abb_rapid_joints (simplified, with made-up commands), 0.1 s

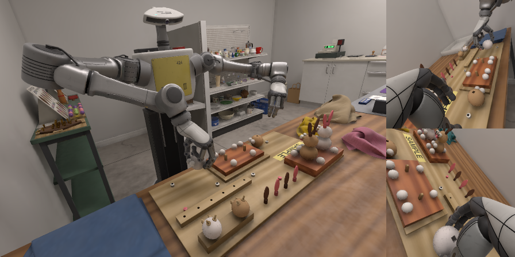R joints 85 67 -101 127 55 -49 64, 571 -172 91, -15 -10 -98, 86 49 -18, 49, tips 13 17 134, 26 82 135, 7 81 136, -11 44 64. L joints 19 75 -19 130 84 -50 7, 531 275 138, 1 -26 -97, -71 67 -19, 44, tips 14 -21 134, 26 -81 135, 7 -81 135, -11 -43 72. Torso joints 677. Base. Camera 1024 -452 441, -79 47 -39, 55 83 -9
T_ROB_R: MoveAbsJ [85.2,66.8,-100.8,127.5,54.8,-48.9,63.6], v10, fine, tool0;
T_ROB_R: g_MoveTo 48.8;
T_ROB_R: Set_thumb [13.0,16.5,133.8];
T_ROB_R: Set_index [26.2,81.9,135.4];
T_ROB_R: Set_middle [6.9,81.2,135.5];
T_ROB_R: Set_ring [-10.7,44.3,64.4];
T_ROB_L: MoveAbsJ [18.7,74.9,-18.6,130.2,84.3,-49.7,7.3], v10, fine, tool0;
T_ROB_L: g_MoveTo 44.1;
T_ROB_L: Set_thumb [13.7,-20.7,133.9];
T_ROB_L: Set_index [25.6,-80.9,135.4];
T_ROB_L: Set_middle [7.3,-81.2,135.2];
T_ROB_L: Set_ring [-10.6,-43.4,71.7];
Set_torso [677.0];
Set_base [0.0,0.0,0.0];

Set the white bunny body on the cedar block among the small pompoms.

T_ROB_R: MoveAbsJ [86.1,64.9,-99.1,129.2,52.6,-55.5,75.9], v150, fine, tool0;
T_ROB_R: g_MoveTo 33.8;
T_ROB_R: Set_thumb [13.6,27.0,132.2];
T_ROB_R: Set_index [25.5,76.1,134.7];
T_ROB_R: Set_middle [6.1,75.4,134.4];
T_ROB_R: Set_ring [-10.6,45.3,61.3];
T_ROB_L: MoveAbsJ [18.6,74.8,-18.7,130.1,84.2,-49.7,7.2], v10, fine, tool0;
T_ROB_L: g_MoveTo 44.5;
T_ROB_L: Set_thumb [13.9,-20.8,133.9];
T_ROB_L: Set_index [25.6,-80.8,135.4];
T_ROB_L: Set_middle [7.4,-81.4,135.3];
T_ROB_L: Set_ring [-10.6,-44.1,71.2];
Set_torso [678.1];
Set_base [-0.1,0.0,0.0];
